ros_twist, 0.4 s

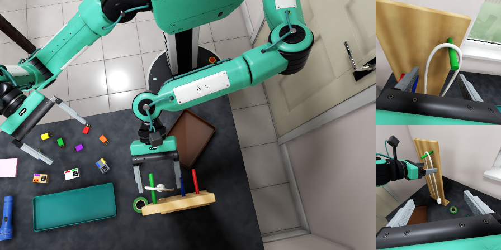R 459 -484 481, 74 51 -45, 58 -81 4, 110. L 637 -307 417, 89 -20 -41, -22 -98 0, 86. Camera 669 -240 1092, -23 8 -97, 34 94 0

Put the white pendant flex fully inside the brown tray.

right_twist: {linear: {x: 0.000, y: 0.000, z: 0.000}, angular: {x: 0.00, y: 0.00, z: 0.00}}
right_gripper: {position: 0.110}
left_twist: {linear: {x: 0.029, y: -0.007, z: -0.004}, angular: {x: 0.00, y: 0.00, z: 0.00}}
left_gripper: {position: 0.086}
